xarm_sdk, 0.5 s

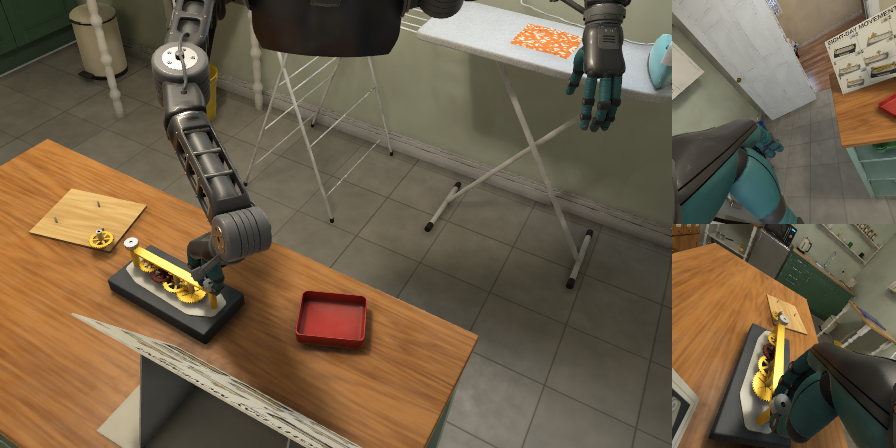R 602 -180 103, 0 1 -100, -73 -68 0, 19, tips 16 30 124, 24 65 125, 6 64 125, -10 40 64. L 381 467 377, 0 0 -100, -100 0 0, 96, tips 15 12 123, 21 -106 124, 4 -106 125, -13 -107 122. Base. Camera 1291 45 906, -73 0 -68, -3 100 3
right.set_servo_cartesian([601.7, -180.0, 103.2, -179.8, 0.2, -46.8])
right.set_gripper_position(166)
right.move_thumb(16.0, 30.4, 123.6)
right.move_index(23.8, 64.7, 125.2)
right.move_middle(6.1, 63.7, 125.2)
right.move_ring(-9.8, 40.1, 64.5)
left.set_servo_cartesian([381.0, 467.0, 377.2, 180.0, 0.0, -90.0])
left.set_gripper_position(850)
left.move_thumb(15.0, 12.0, 123.1)
left.move_index(21.1, -105.6, 124.2)
left.move_middle(4.0, -106.2, 125.3)
left.move_ring(-12.6, -106.9, 121.5)
base.move(0.0, 0.0, 0.0)

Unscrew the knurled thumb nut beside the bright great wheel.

right.set_servo_cartesian([601.0, -181.4, 103.3, -179.9, 0.0, 16.5])
right.set_gripper_position(28)
right.move_thumb(16.5, 46.6, 119.0)
right.move_index(22.7, 54.7, 122.3)
right.move_middle(6.1, 54.7, 121.4)
right.move_ring(-9.8, 40.1, 58.5)
left.set_servo_cartesian([381.4, 467.1, 377.4, 180.0, 0.0, -90.0])
base.move(-0.1, -0.2, 0.0)
